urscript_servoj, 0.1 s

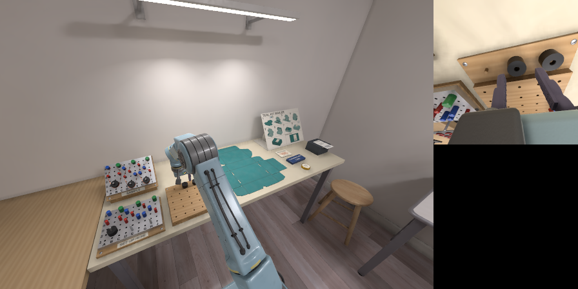R joints -10 43 -3 83 -15 64 -12, 644 81 31, 0 0 -100, 0 -100 0, 46. Torso joints 419. Camera 22 147 610, 79 -36 -50, -42 -91 0
servoj([-0.1762, 0.7469, -0.0603, 1.4434, -0.2579, 1.1178, -0.2016])
rq_move(93)
set_torso([0.419])

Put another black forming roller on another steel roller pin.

servoj([-0.1771, 0.7543, -0.0602, 1.4509, -0.2520, 1.0974, -0.1925])
